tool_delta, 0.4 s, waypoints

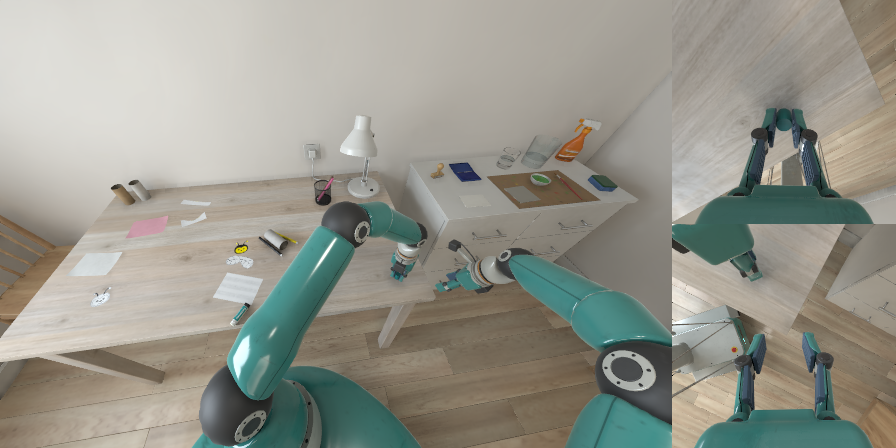R 347 640 344, -24 92 31, 79 0 61, 48. L 223 718 414, 1 100 3, 82 0 -57, 19. Camera 751, 0 73 68, 100 0 0

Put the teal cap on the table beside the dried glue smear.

R500500500 L500500513500500500481
